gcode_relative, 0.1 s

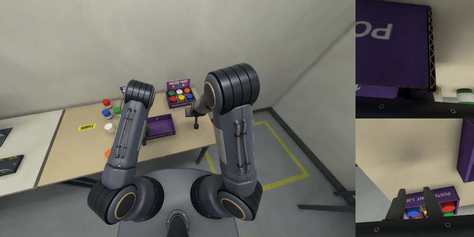R 517 -110 148, 47 3 -88, -5 100 0, 30. L 505 245 26, 65 14 -75, -20 98 1, 9. Base. Head -1 55. Camera 46 -2 787, 57 -1 -82, -2 -100 0

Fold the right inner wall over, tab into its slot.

T2 G91 G1 X0.0 Y0.0 Z0.0 A0.0 B0.0 C0.0 S0.0
